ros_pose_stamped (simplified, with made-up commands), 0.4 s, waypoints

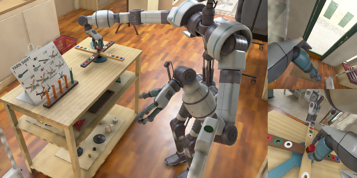R 484 -768 105, -2 5 -100, -46 89 5, 23, tips 21 27 153, 22 89 154, 9 53 89. L 620 341 383, 70 -44 -57, -47 -87 10, 119, tips 21 14 152, 30 -130 154, 6 -130 154. Base. Camera 1030 1156 1182, -33 -72 -61, -91 41 1
right_pose: {position: {x: 0.4839, y: -0.7684, z: 0.1055}, orientation: {x: 0.236, y: -0.972, z: -0.024, w: 0.002}}
right_gripper: {position: 0.0234}
right_thumb: {thumb_x: 0.0207, thumb_y: 0.0272, thumb_z: 0.1530}
right_index: {index_x: 0.0220, index_y: 0.0890, index_z: 0.1545}
right_middle: {middle_x: 0.0088, middle_y: 0.0531, middle_z: 0.0893}
left_pose: {position: {x: 0.6204, y: 0.3412, z: 0.3832}, orientation: {x: 0.863, y: -0.196, z: 0.439, w: 0.156}}
left_gripper: {position: 0.1190}
left_thumb: {thumb_x: 0.0214, thumb_y: 0.0136, thumb_z: 0.1519}
left_index: {index_x: 0.0299, index_y: -0.1296, index_z: 0.1536}
left_middle: {middle_x: 0.0058, middle_y: -0.1301, middle_z: 0.1545}
base: {forward: 0.0000, left: 0.0000, turn_left: 0.000}

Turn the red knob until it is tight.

right_pose: {position: {x: 0.4826, y: -0.7688, z: 0.1048}, orientation: {x: 0.237, y: -0.971, z: -0.023, w: 0.007}}
right_gripper: {position: 0.0189}
right_thumb: {thumb_x: 0.0217, thumb_y: 0.0322, thumb_z: 0.1530}
right_index: {index_x: 0.0230, index_y: 0.0854, index_z: 0.1545}
right_middle: {middle_x: 0.0082, middle_y: 0.0544, middle_z: 0.0926}
left_pose: {position: {x: 0.6193, y: 0.3408, z: 0.3826}, orientation: {x: 0.863, y: -0.196, z: 0.439, w: 0.156}}
left_thumb: {thumb_x: 0.0213, thumb_y: 0.0135, thumb_z: 0.1519}
base: {forward: 0.0000, left: -0.0001, turn_left: 0.000}
